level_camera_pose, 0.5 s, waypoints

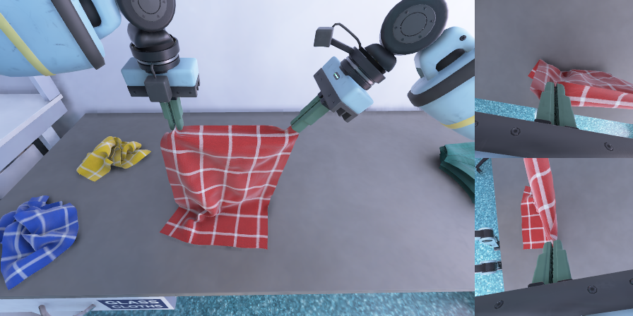R 123 238 356, -56 82 8, -1 -10 99, 2. L -124 237 359, 0 99 10, 100 1 -1, 2. Base. Head 0 43. Camera 1280, 0 68 73, 100 0 0
R531560339444582508499490599002 L469559340500599510600501499002 B500500500 E500500

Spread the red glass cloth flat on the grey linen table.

R531569348443581513499484599004 L469569349499599517600501499001
